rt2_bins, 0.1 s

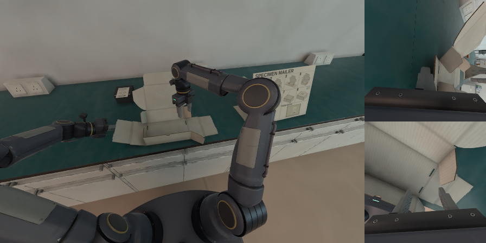R 511 -122 114, -12 -4 -99, 54 -84 -3, 61. L 534 245 45, 40 -71 -58, -2 -64 77, 0. Base. Camera 50 -15 573, 65 -13 -75, -20 -98 0

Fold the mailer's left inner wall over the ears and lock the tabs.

0 134 125 128 127 131 113 114 128 128 128 128 128 128 255 128 128 128
